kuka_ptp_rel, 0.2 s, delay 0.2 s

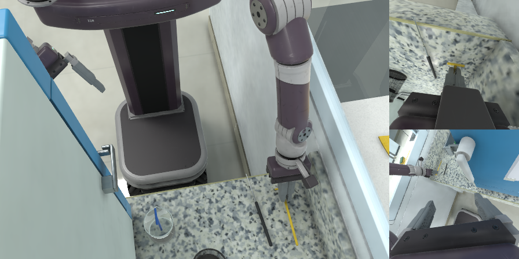R joints 17 2 33 132 95 40 49, 361 -128 342, 40 55 -73, 49 -80 -33, 94. L joints 18 54 63 38 95 8 68, 535 309 44, 44 -1 -90, 2 100 0, 5. Torso joints 868. Camera 761 32 964, -44 8 -89, 17 98 0

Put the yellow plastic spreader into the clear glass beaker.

R: PTP_REL {A1 0.07, A2 -0.01, A3 0.02, A4 0.02, A5 -0.02, A6 0.03, A7 -0.05}
L: PTP_REL {A1 -0.01, A2 -0.11, A3 0.01, A4 0.10, A5 -0.02, A6 -0.01, A7 0.02}
L: GRIP(0.0)
